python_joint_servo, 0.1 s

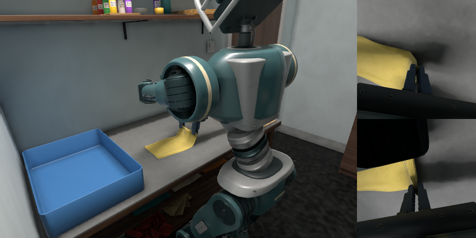R joints 55 36 -79 121 57 -87 80, 347 -79 64, 8 11 -99, 1 -99 -11, 8. L joints 76 -8 -97 62 -103 86 73, 455 -81 63, 0 13 -99, 1 -99 -13, 6. Torso joints 410. Base. Camera -396 584 570, 73 -55 -40, -61 -79 -4
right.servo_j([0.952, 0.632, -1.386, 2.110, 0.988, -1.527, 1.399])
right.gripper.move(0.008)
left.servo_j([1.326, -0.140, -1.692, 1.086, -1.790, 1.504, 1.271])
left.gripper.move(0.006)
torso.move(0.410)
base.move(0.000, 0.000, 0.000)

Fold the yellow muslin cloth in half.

right.servo_j([0.980, 0.590, -1.373, 2.110, 1.015, -1.578, 1.427])
right.gripper.move(0.006)
left.servo_j([1.352, -0.091, -1.672, 1.157, -1.776, 1.517, 1.283])
left.gripper.move(0.007)
